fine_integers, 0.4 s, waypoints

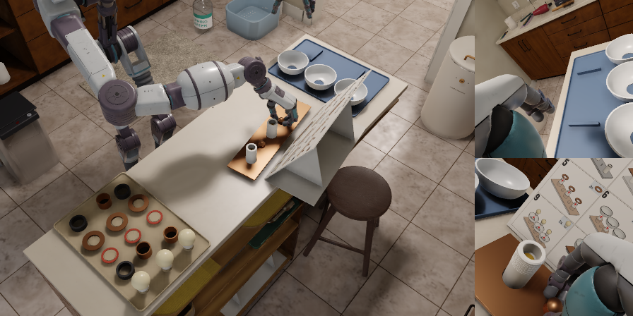R 710 287 42, -2 1 -100, 81 58 -1, 16, tips 21 41 152, 33 77 154, 9 77 154. L 382 612 195, 1 0 -100, -70 -71 0, 119, tips 22 14 152, 34 -130 153, 9 -130 155. Camera 1557 -551 1267, -50 38 -78, 60 80 0
70963,28703,4226,-14291,-27751,41,1578,2117,4051,15234,3286,7662,15360,880,7674,15367,38169,61157,19474,29047,-11949,93,11900,2187,1351,15159,3390,-13011,15344,871,-12977,15479

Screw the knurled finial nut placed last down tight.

71145,29009,4223,-24379,-19723,60,160,2182,4371,15193,3280,7571,15388,866,7502,15333,38195,61208,19407,29040,-11950,93,11900,2181,1359,15155,3312,-12960,15334,867,-12994,15477
